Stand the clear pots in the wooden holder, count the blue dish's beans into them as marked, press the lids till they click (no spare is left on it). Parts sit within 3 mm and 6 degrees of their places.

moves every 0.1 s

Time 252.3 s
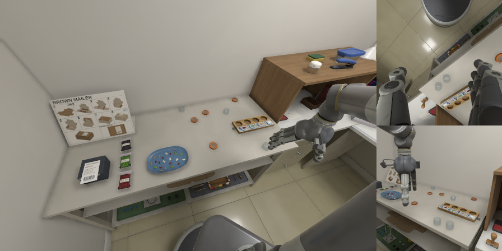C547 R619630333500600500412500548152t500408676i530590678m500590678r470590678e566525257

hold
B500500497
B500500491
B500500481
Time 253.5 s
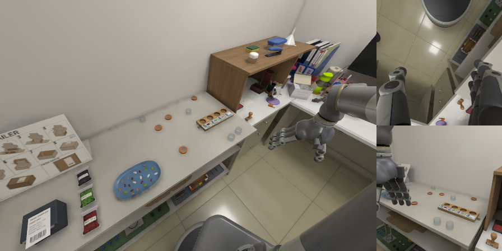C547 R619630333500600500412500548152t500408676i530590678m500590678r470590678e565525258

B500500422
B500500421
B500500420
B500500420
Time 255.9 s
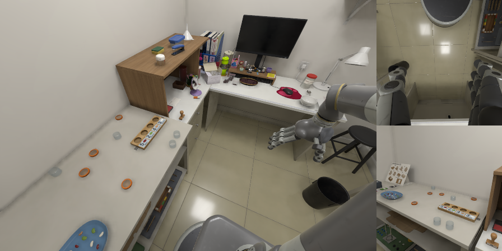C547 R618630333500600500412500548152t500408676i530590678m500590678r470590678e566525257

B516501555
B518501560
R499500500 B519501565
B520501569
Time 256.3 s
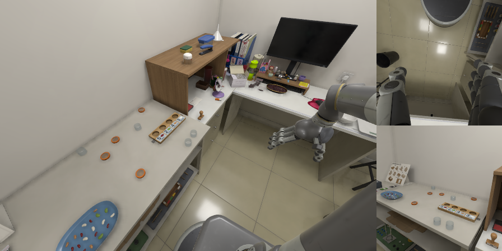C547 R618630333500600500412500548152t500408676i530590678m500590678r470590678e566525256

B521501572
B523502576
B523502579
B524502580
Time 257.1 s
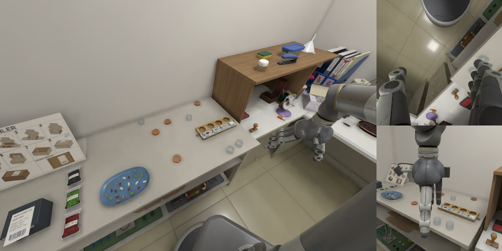C547 R618630333500600500412500548152t500408676i530590678m500590678r470590678e567525255

B525502582
B524502580
B523502579
B522502577
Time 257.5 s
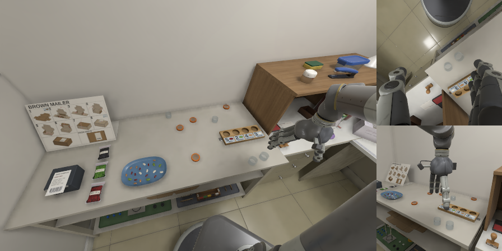C547 R618630333500600500412500548152t500408676i530590678m500590678r470590678e566525256

B521502574
B521502570
B520502566
B518502561
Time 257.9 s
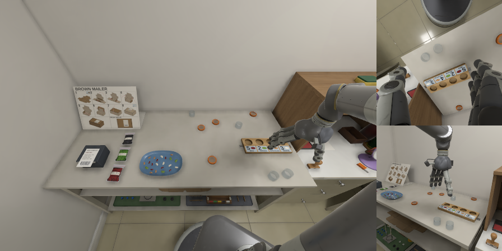C547 R618630333500600500412500548152t500408676i530590678m500590678r470590678e566525256

B517502557
B516502552
B514501546
B512501540
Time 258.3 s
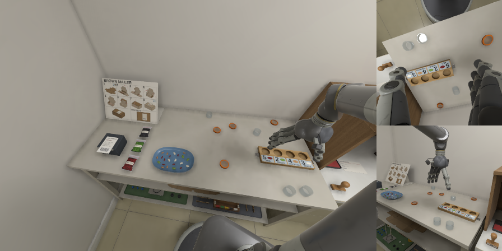C547 R618630333500600500412500548152t500408676i530590678m500590678r470590678e566525256

B510501536
R501500499 B508501530
B506501524
B505501517
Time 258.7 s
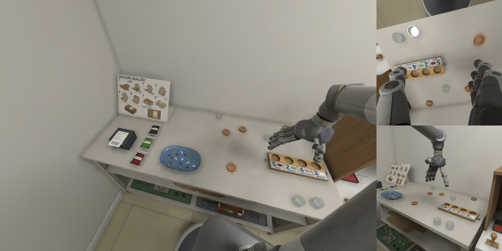C547 R619630333500600500412500548152t500408676i530590678m500590678r470590678e566525257

B503501510
hold
hold
hold
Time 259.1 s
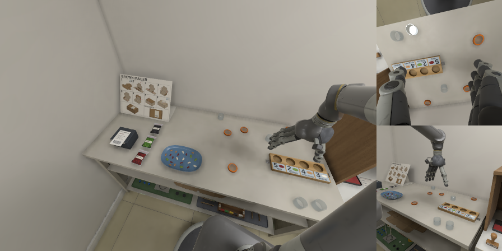C547 R619630333500600500412500548152t500408676i530590678m500590678r470590678e566525257

hold
Ri500501500r500501500 B500500500
Ri500508497r500508497
Ri500517491r500517491
Ri500528483r500528483
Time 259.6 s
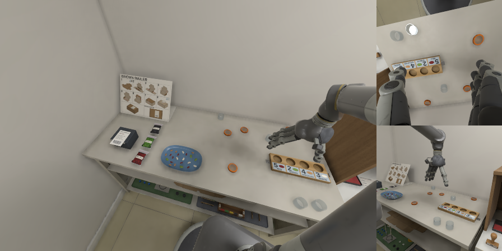C547 R619630333500600500412500548152t500408676i530598675m500590678r470598675e566525257

Ri500523485r500523485
Ri500517488r500517488
Ri500509493r500509493
hold
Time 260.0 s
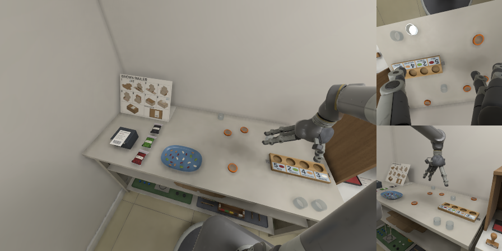C547 R619630333500600500412500548152t500407676i530624657m500590678r470624657e566525257

hold
R496503508501499500500t500506500m500494500
R490506519501498499500t500512500m500488500
R485510530502496499500t500511500m500489500
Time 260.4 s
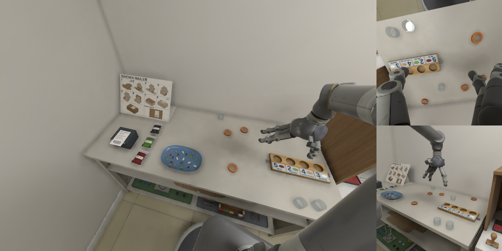C547 R616632339501600501411500546142t500416677i530623658m500581679r470623658e567526259

R481512538503495498500t500510499m500490499
R478513543504494498500t500508499m500490499
R476514545504494498500t500507500m500489500
R476515546504494499500t500506500m500488500
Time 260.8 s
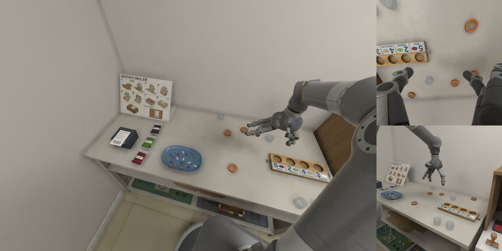C547 R606638358503600506408500538120t500425676i530623658m500568678r470623658e569530268

R477515546504494499500t500507500m500488500
R477515546505494498500t500507500m500488500
R476514545505494498500t500508500m500488500
R476514545505494499500t500508499m500488500
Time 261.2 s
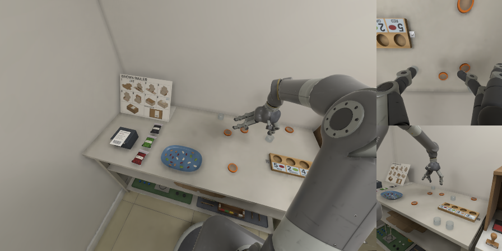C547 R596644378504599512405501530097t500433676i530623658m500553678r470623658e570536281

R477515546505493499500t500509500m500495500
R478515546505493499500t500510500m500495500
R477514546505494499500t500510500m500496500
R477514546505494499500t500510500
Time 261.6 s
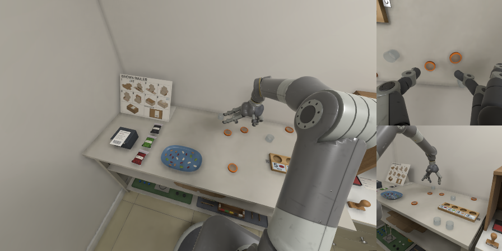C547 R586651399504598518402500521080t500443676i530623658m500547678r470623658e570545294

R477515546505494499500t500509500m500498500
R478515546505494499500t500501500i500501499m500494500r500501499
R478514546505494499500t500511499i500498501m500478496r500498501
R477514546505494500500t500502500i500501499m500497500r500501499
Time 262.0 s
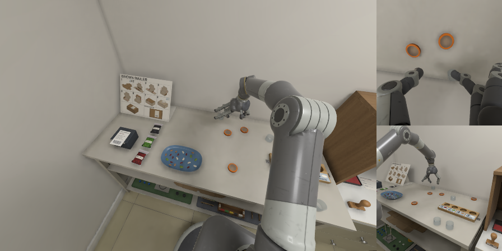C547 R575657419503597524401500512059t500451676i530620661m500534677r470620661e568557307

R477515546505494500500t500503500i500504496m500507501r500504496
R478518545506493499500i500503497r500503497
R479521543506493499500i500505496r500505496
R484527536505495500500
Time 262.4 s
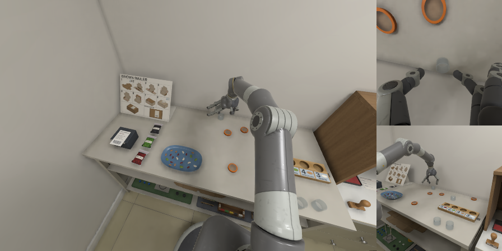C547 R566666438501595530400500502070t500452676i530621660m500545678r470621660e564575320

R489533527504496500500
R494530514
R499522504
R502511500
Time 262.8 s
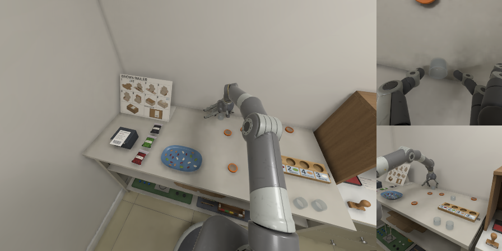C547 R563678443500595532400500500070t500452676i530623658m500545678r470623658e562587325

hold
hold
R500499500
Rt500504500i500501499m500496500r500501499
R500501501t500505500m500495500
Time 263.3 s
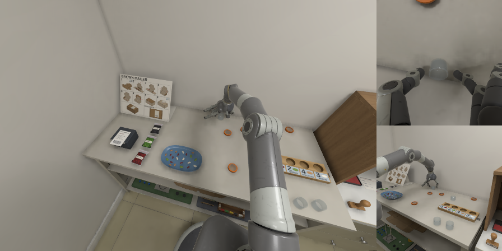C547 R563678443500595533400500500069t500453676i530623658m500545678r470623658e562587325

R501501502t500505500m500495500
Rt500505500i500502498m500495500r500502498
Rt500505500m500495500
Rt500505500m500494500
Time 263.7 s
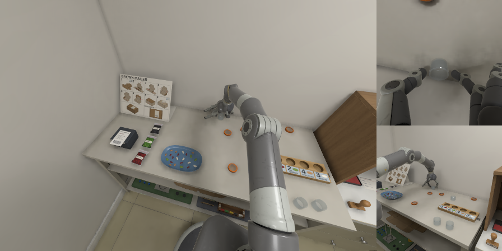C547 R563678444500595533400500500057t500458676i530622659m500539679r470622659e562588326

Rt500505500m500494500
Rt500505500m500494500
Rt500506500m500494500
Rt500506500m500494500
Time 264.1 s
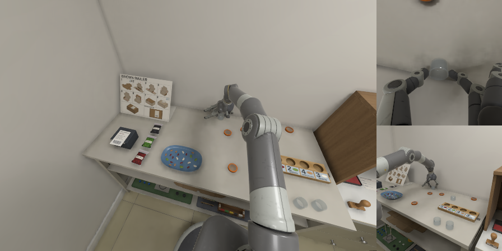C547 R563678444500595533400500500045t500463676i530622659m500532679r470622659e562588326

Rt500502499m500497499
R500499500t500504499i500501499m500493498r500501499
R500497500t500506498i500497502m500488496r500497502
R500492500t500508498i500493506m500487496r500493506
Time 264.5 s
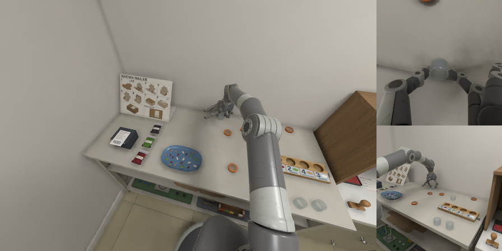C547 R563678444500595533400500500043t500464676i530620661m500531678r470620661e562588326

R500487500t500509498i500492506m500487497r500492506
R500483500i500494504r500494504
R500481500i500495503r500495503
R500480500i500493504r500493504
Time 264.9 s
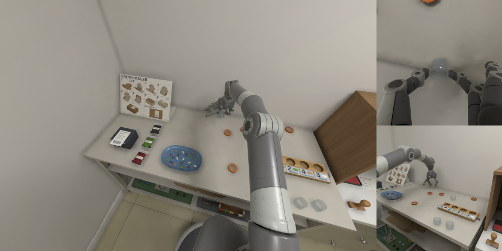C547 R563671444500595533400500500042t500465676i530610668m500530678r470610668e562585325

R500483500i500492505r500492505
R500490500i500492505r500492505
Ri500493504r500493504
hold
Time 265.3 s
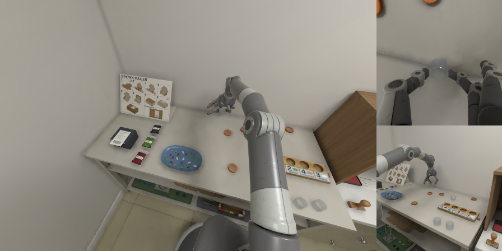C547 R563666444500595533400500500042t500465676i530601674m500531678r470601674e561584324

hold
R506499492500502500500
R512499483499505500500
R520496474499508500500i500498501r500498500
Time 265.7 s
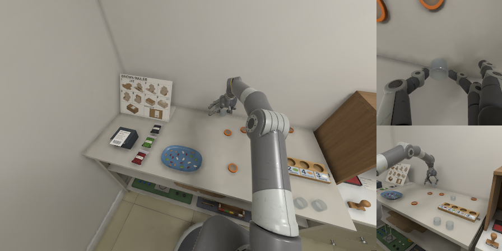C547 R566666441501595532400500503042t500465676i530599675m500531678r470599675e563579322

R525497467499511500500
R528498462499512500500r500498501
R530498460498513501500r500497501
R531499460498513501500
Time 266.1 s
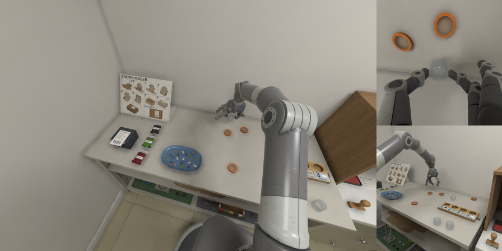C547 R578665425507595530402500521042t500465676i530598675m500531678r470597676e567563312

R531500459498513500500
R531499459498514500500
R530499460498514501500
R531500460498513501500
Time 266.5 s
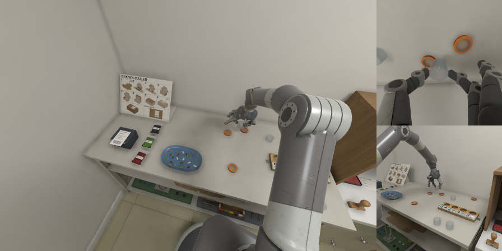C547 R592665407512596527409499541042t500465676i530598675m500531678r470594676e569552302

R531500459498513500500
R531500459498513500500e499485483
R530500460498513501500
R531500460498514501500
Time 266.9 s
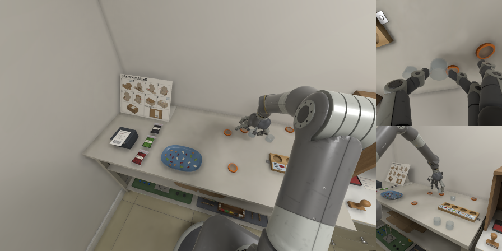C547 R604665391515596523417500556042t500465676i530598675m500531678r470594676e570545294

R532499460498514501500
R531499460498513501500
R531500460498513501500
R531501459498513501500
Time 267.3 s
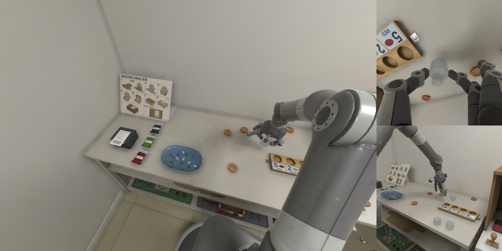C547 R619665371518597517433499574042t500465676i530598676m500531678r470594676e572540287

R531502460498513501500
R528505463499513501500
R524509468499511501500
R515514480499507500500
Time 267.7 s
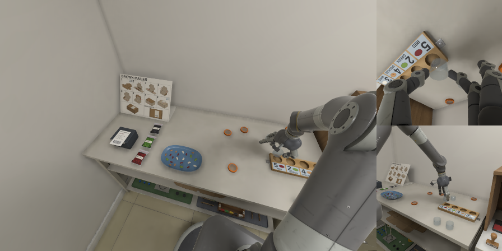C547 R632667354519597512448499585042t500465676i530598676m500531678r470594676e576538282

R507516492
R502511498
hold
hold
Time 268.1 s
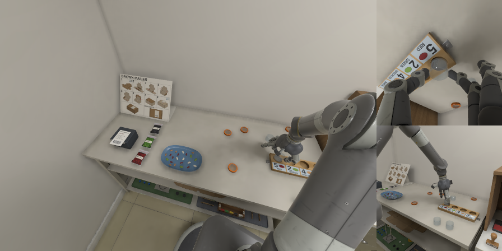C547 R633672352520597511450500587042t500465676i530598676m500531678r470594676e577539283

hold
R500502500
R500504500
R501505501
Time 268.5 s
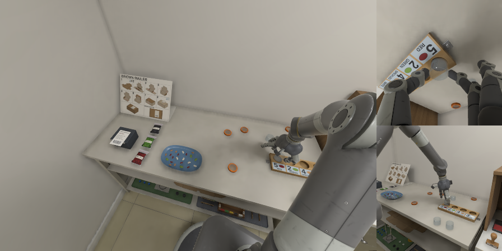C547 R633673352520597511450500587042t500465676i530598676m500531678r470594676e577540284

R502503501
R501504500502500498500
R498505499503500495500
R496507498503500494500
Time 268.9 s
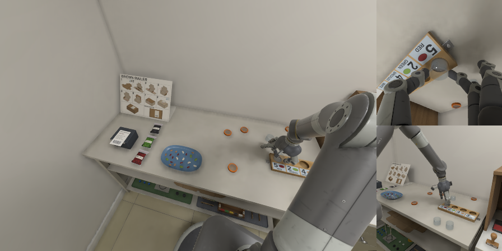C547 R634675352523596513450500587042t500465676i530598676m500531678r470594676e576540285

R496507498503500494500
R498504499
R499501500501500499500
hold
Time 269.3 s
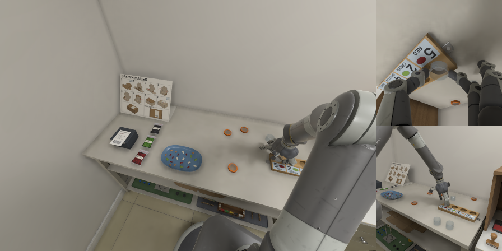C547 R633676352528595516450500587042t500465676i530598676m500530678r470594676e573540286

hold
R500500500t500506499m500490498
R500501500t500502499m500497499
Rt500499500m500501500
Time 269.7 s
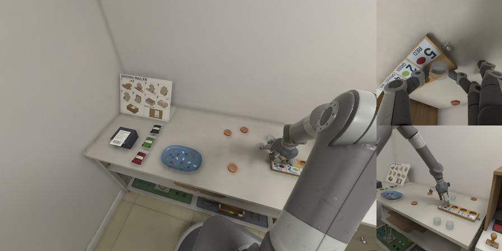C547 R633677352528595516450500587043t500465676i530598676m500531678r470594676e573540286

R500499500t500498500m500502500
R500491500t500497500m500503500
R500485502t500496500m500504500
R502483513499500502500t500491500i500513492m500510500r500514493
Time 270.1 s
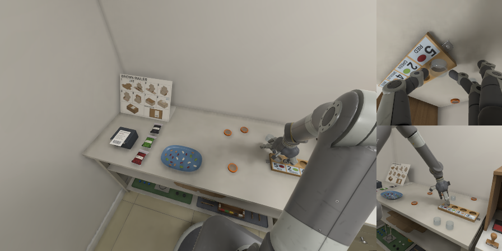C547 R633674352528595516450500587049t500462676i530598676m500534679r470594676e572538284

R504485527497500505500t500493500i500516490r500520489
R506489540495500508500i500516490
R506494547494500510500t500498500i500515489m500502500r500515489
R506498548494500511500i500512491r500512491
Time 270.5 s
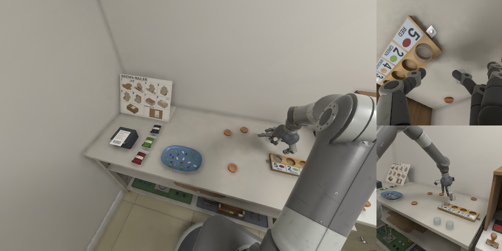C547 R635668368518598510450500587064t500455676i530616664m500542678r470614665e579546291

R506501545495500510500i500508493r500509493
R506504540496500509500r500506496
R504510536496500508500i500502498
R504514532497500507500
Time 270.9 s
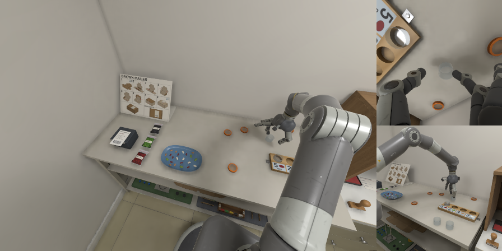C547 R637671386503600501450500587064t500455676i530624658m500542678r470624657e588565305

R503517521498500504500
R501518508
R500511501
R500503500
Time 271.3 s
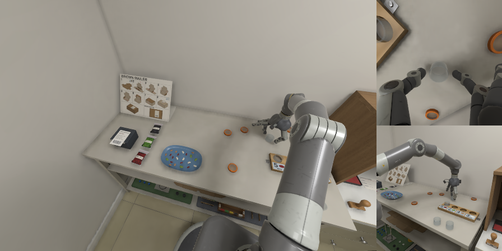C547 R637678391500600499450501586064t500455676i530625657m500542678r470624657e591576310

hold
hold
R500500500t500505500m500494500
R500501500
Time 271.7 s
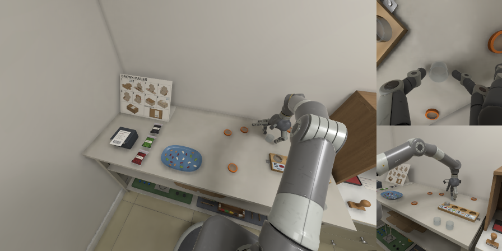C547 R637678391500600500450500586060t500457676i530625657m500540679r470624657e591575310

Rt500505500
Rt500505500m500494500
Rt500505500m500494500
Rt500505500m500494500
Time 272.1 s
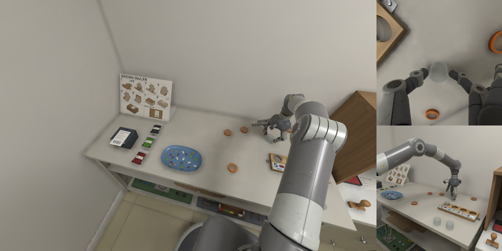C547 R637678391500600500450500587047t500462676i530625657m500533679r470624657e591575310

Rt500505500m500494500
Rt500501500m500498500
R500499500t500503499i500498502m500494498r500499501
R500497500t500506499i500493506m500490497r500494505
R500492500t500508498i500493506m500487496r500493506
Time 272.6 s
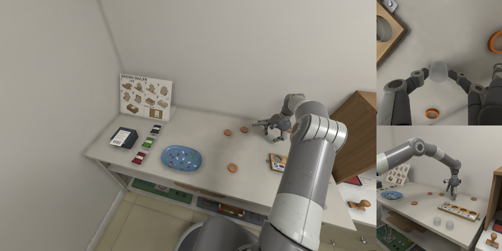C547 R637677391500600500450500586043t500464676i530621660m500530678r470621660e591575310

R500487500i500492506r500492506
R500483500t500509498i500492506r500492506
R500480500i500492506m500488497r500492506
R500481500i500492505r500492505
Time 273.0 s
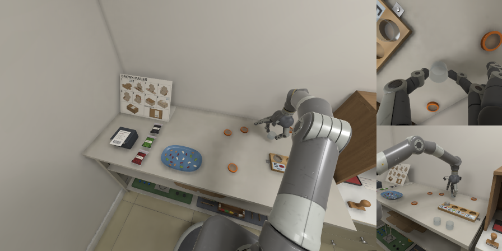C547 R637669391500600500450500587043t500464676i530612667m500530678r470612667e591572309

R500484500i500492505r500492505
R500490500i500492505r500492505
Ri500492505r500492505
Ri500492504r500492504
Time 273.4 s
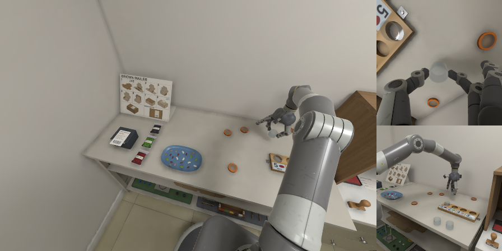C547 R637666391500600500450500586043t500464676i530602673m500530678r470602673e590571308

hold
R501500498i500496502r500496502
R503500491500502500500i500496502r500496502
R506500482500504501500
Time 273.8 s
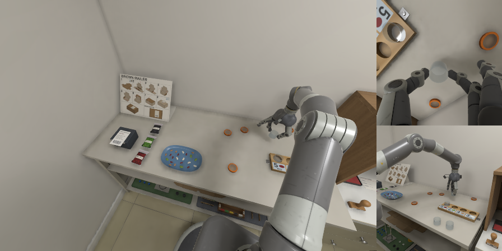C547 R638666388500600500452500587043t500464676i530596676m500530678r470596676e590570307

R509500472499507502500
R512500463499509502500
R514500458499510503500
R516499454499510503500e505480480
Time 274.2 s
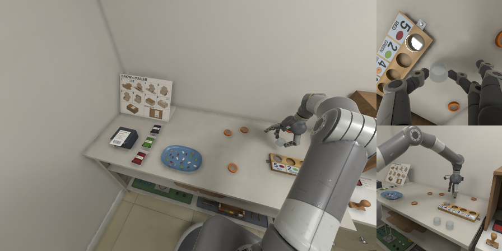C547 R643666372496600499464500593043t500464676i530595677m500530678r470595677e592561300

R516501454499511503500
R514502455499511504500
R514504457498510504500
R513506463498508503500
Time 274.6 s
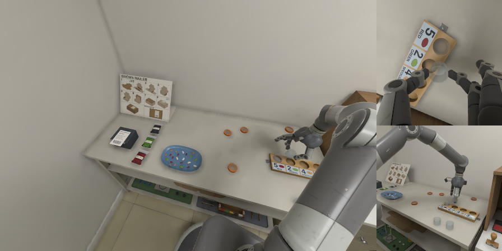C547 R650668353491600499479500598043t500464676i530595677m500530678r470595677e595554291

R508510476499505501500
R503513488500503500500
R501512496
R501508499
